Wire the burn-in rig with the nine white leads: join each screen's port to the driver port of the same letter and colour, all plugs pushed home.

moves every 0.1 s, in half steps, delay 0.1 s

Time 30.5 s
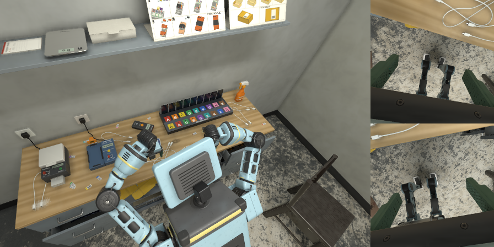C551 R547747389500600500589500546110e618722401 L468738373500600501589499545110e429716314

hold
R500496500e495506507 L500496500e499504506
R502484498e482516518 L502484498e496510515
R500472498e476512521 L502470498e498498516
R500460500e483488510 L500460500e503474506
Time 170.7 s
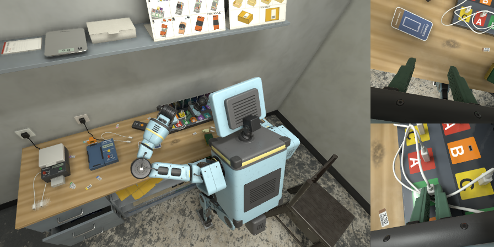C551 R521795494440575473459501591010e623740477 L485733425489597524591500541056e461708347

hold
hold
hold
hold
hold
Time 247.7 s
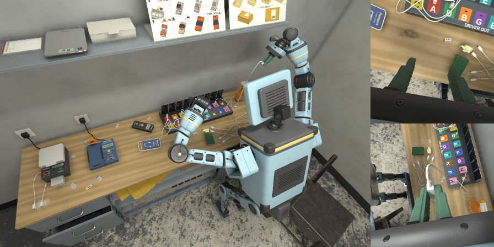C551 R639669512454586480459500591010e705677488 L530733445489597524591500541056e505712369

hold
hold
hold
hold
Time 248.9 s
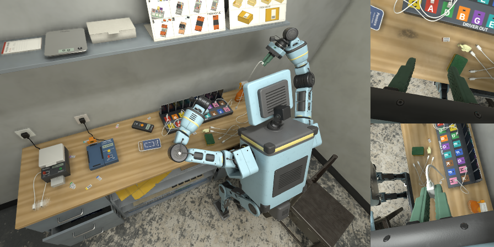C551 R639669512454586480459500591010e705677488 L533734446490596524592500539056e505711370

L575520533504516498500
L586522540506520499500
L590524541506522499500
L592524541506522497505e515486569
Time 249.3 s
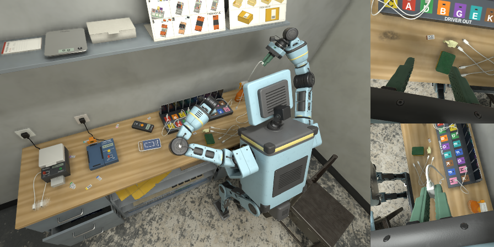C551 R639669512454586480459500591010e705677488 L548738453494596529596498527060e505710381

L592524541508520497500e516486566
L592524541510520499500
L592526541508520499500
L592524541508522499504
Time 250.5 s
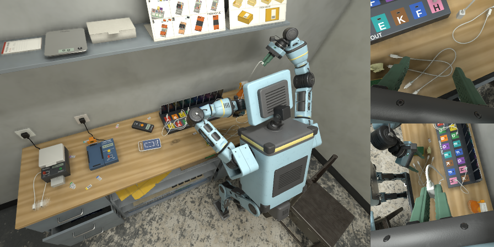C551 R639669512454586480459500591010e705677488 L610754479511589545598498480074e531708430

L545512521506510499500
L528508513504506500500e520500516
L513504506
L504500501
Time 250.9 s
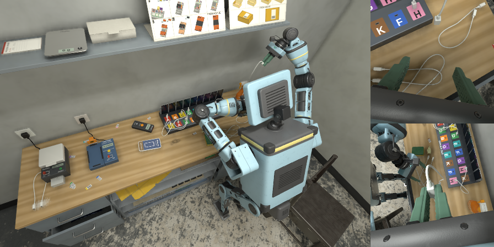C551 R639669512454586480459500591010e705677488 L620757484514587548596500472074e539709437

hold
hold
hold
hold
L499500506500510500500
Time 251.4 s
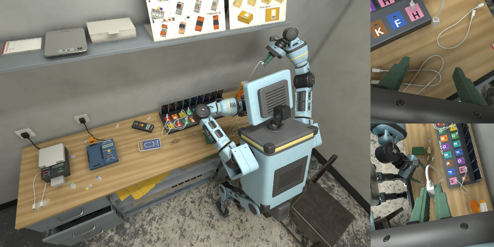C551 R639669512454586480459500591010e705677488 L621757484514587548596500472074e539709437

L498502512500520502500
L497506521502536504500
L495508527504550503500
L496508531506556503500
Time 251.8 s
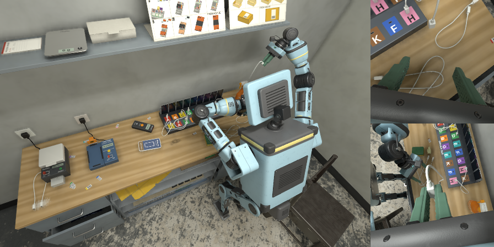C551 R639669512454586480459500591010e705677488 L621758487520587546590502457074e537711436

L496508535510560503497e483524490
L496508535512560501500
L494508535516560500500
L494508535520560500500
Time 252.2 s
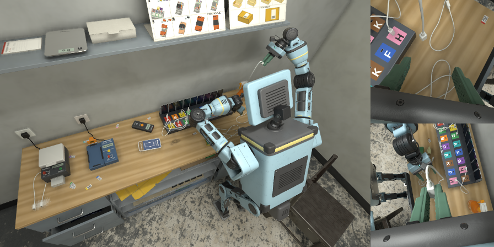C551 R639668512454586480459500591010e705677488 L620760494537584539564507423071e533717434

L496508535522558499500
L496508535524558497500
L496506533528556497497
L494506533530552494500
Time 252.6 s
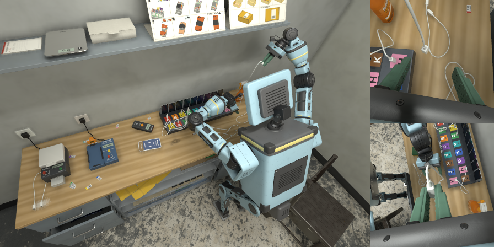C551 R639669512454586480459500591010e705677488 L619761502554578531525521405071e532727434

L496506531528546495500
L497506523522536495500e509526505
L500504514516524498500
L499500506510510499500
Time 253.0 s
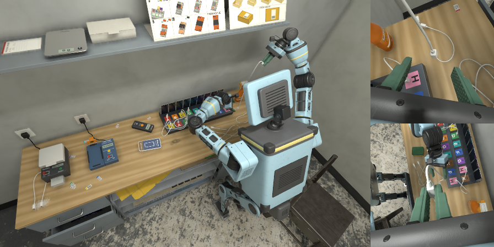C551 R639669512454586480459500591010e705677488 L618763508567570525494538408068e533736435

hold
hold
L500502500
hold
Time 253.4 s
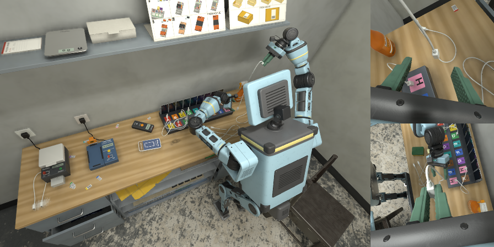C551 R639668512454586480459500591010e705677488 L617763509568569525490542410068e534737435

hold
L500500500494500499500
L500502502488498498500
L502504502478494499500
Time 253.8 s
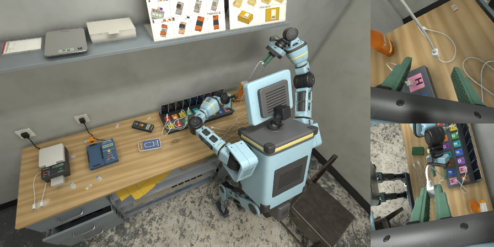C551 R639669512454586480459500591010e705677488 L617763509568569524490541409068e534737435

L502506502469492498500
L502506504465490496500
L500506504468490498500
L500504502474494499500
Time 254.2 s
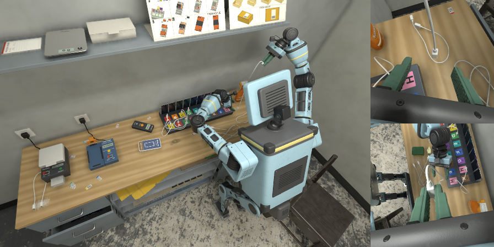C551 R639669512454586480459500591010e705677488 L618764510569571513496521402068e538736439

L500502502484496500500
L500502502492498499500
hold
hold
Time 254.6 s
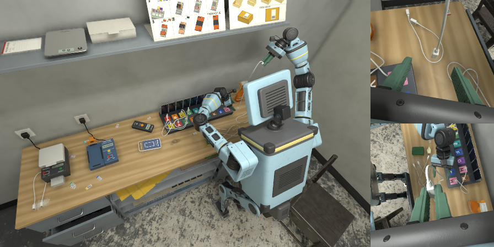C551 R639669512454586480459500591010e705677488 L618765510569572505500507400068e542736441

hold
L502504498500496500493
L506510497500492498478
L510518497501488496500
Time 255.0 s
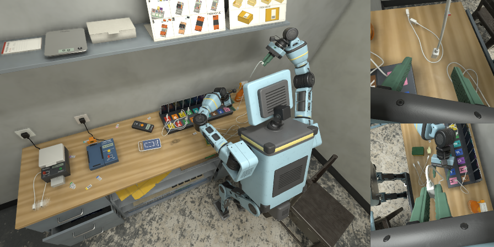C551 R639669512454586480459500591010e705677488 L618765510569572506501507400064e542736441

L514522496501488496486e487510490
L516518498500490496500
L518510500500494496493
L522506501500496498500
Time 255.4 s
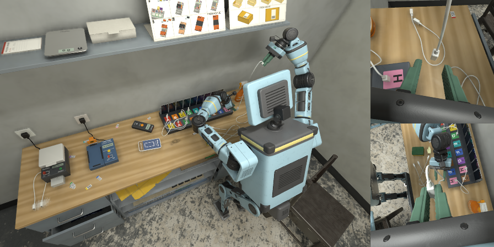C551 R639669512454586480459500591010e705677488 L621769509570570512509507401036e539738439

L520504501500498500497
L514500502
L510500501
hold
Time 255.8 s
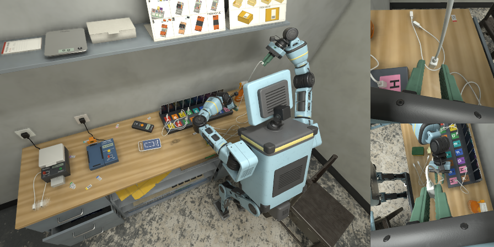C551 R639669512454586480459500591010e705677488 L625770510571570513511507401026e541739440

hold
L500500500500500500492
hold
L500500500500500500482
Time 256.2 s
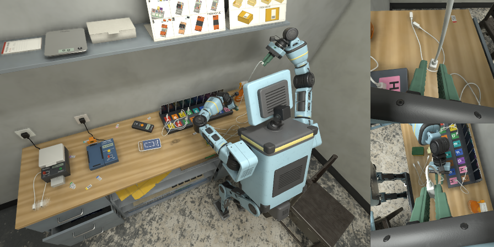C551 R639669512454586480459500591010e705677488 L626770510571570513511507401018e542739441

hold
hold
hold
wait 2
R500512500500502500500 L489494495
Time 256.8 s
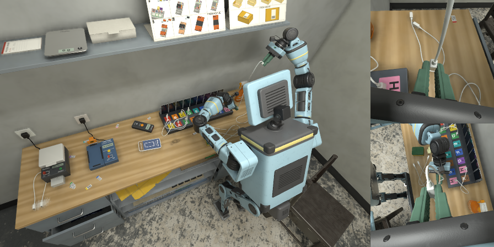C551 R639669512454586480459500591010e705677488 L626770510571570513511507401010e542739441

R498528498500506500500 L476486489498498502500
R496548499500510498500 L459476481499498504500
R496564499500512498500 L444466473497496506500e458472471
R494584499502516500500 L429458463495494507500e449464462
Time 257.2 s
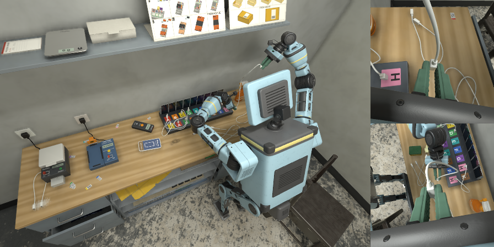C551 R638676512454587482464500593010e710681490 L619766507569571513513506401010e538737438

R492598497502520500500 L420452458495494507500e444462453
R492604497500522498500e558548511 L416450456495494509500
R494604497500522498500e551544508 L414450454495494509500
R494602497500520500500e547544506 L414450456495494509500
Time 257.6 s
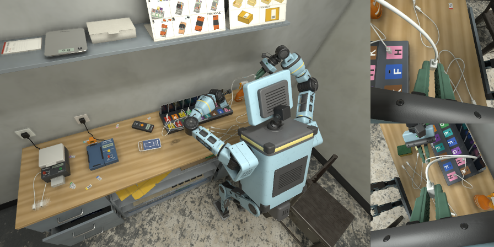C551 R637698511452587491479499598010e722692494 L601756498564576515518504402010e525729428

R492604497500520502500e541544505 L414450456495494507500
R492604497500520502500e535542504 L414448456495494507500
R491602495500520500500e529538502 L418450456493494509500
R485598490500522502500e520530501 L427444461495494509500
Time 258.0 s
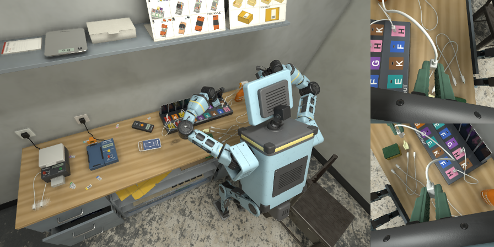C551 R635721511450587499495498600010e732701495 L582745488559580515522502403010e516723416

R478594483500522502500 L439438467495494509500
R469588474500520502500 L465430476495492509500
R458582467500520504500 L490420485497492508500
R448578458500520504500 L513410492497492508500
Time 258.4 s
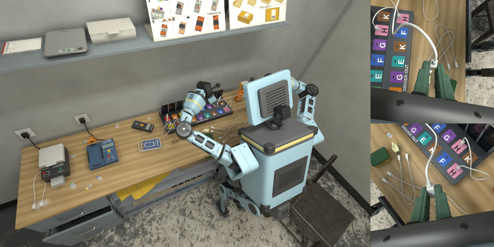C551 R629741506450586507511498599010e734707496 L571730481553584515528500404010e513715408

R444574453500520504500e452504518 L530404500497492508500e531434526
R443572451500522504500 L539402503497494508500e540428531
R445572450499522506500 L539400503497492508500e546430533
R443574451499520506500 L541398503497492508500e552430530
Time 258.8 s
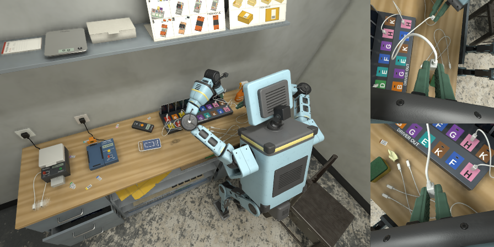C551 R617758496449584516527498596010e723709500 L578709481546587516533500406010e519702413

R444572453499520506500 L539402503497492508500e558428525
R451560460501518506500 L535414504499492506500e555436519
R459552465501516506500 L531426502499494504500
R471538475500510504500 L522446501499496504500
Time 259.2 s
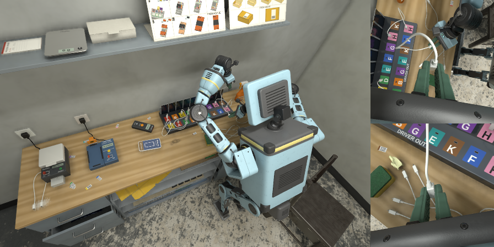C551 R605772487448582524540499592010e706715504 L586689481541590517539500408010e531687419

R482524484500506502500 L512466502
R491510493 L506484501
hold
hold
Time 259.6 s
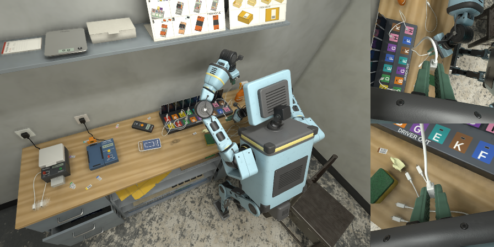C551 R602777484447581526544500590010e698719504 L588682482539591517540500408010e538681421

hold
R500500502500502500510
hold
R500500500
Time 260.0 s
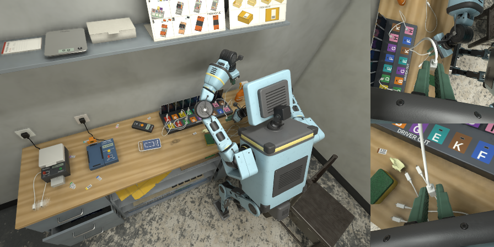C551 R602777484447581526544500590020e698719505 L588682482539591517540500408010e537681421

hold
hold
hold
hold
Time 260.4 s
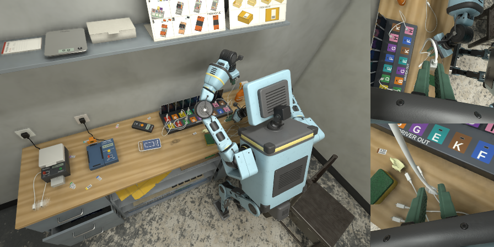C551 R602777484447581526544500590020e698719505 L588682482539591517540500408010e537681421

hold
R500500500500500500505
hold
hold
